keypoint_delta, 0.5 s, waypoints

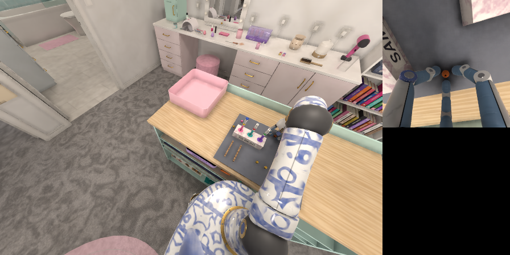R 529 689 407, 1 100 0, -18 0 98, 27, tips 0 -21 146, 19 10 146, -19 11 146. Base. Camera 716, 0 83 56, 100 0 0

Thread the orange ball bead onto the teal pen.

R500500500497500515503500485t500507500i493496500m507496500 B500500500
